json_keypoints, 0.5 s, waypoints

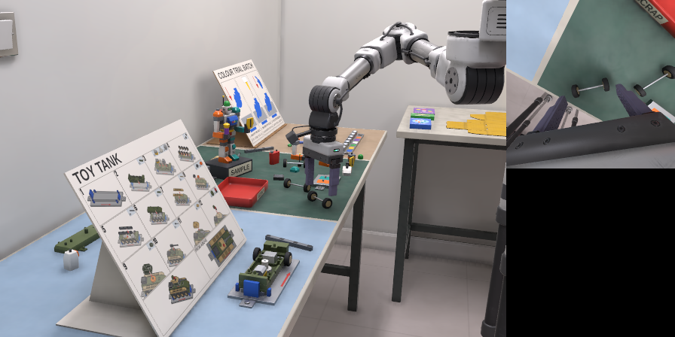R 580 15 52, 0 0 -100, 76 -65 0, 90. Base. Camera 254 1427 520, 33 -90 -28, -94 -34 1
{"arm": {"points": [579.1, 15.2, 172.3, 537.7, 50.8, 52.1, 621.7, -20.3, 52.5]}, "base": [0.0, 0.0, 0.000]}

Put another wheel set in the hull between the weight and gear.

{"arm": {"points": [579.8, 16.3, 136.7, 538.4, 51.8, 16.5, 622.5, -19.2, 17.0]}, "base": [0.1, 0.0, 0.000]}
